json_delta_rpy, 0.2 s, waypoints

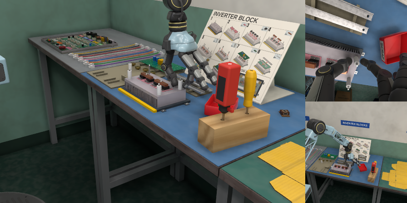R 663 -366 71, 1 -8 -100, 16 -98 8, 23, tips 0 -24 176, 30 121 160, 0 22 179, -30 121 160. Base. Camera -87 -1140 457, 58 71 -40, 78 -63 0

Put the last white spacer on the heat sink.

{"arm": {"position": {"x": 0.1, "y": -0.1, "z": 13.8}, "thumb": {"thumb_x": 0.0, "thumb_y": 0.6, "thumb_z": 0.0}, "index": {"index_x": 0.0, "index_y": 3.0, "index_z": -2.3}, "middle": {"middle_x": 0.0, "middle_y": 0.5, "middle_z": 0.0}, "ring": {"ring_x": 0.0, "ring_y": 3.0, "ring_z": -3.0}}, "base": {"forward": -0.1, "left": 0.0, "turn_left": 0.0}}
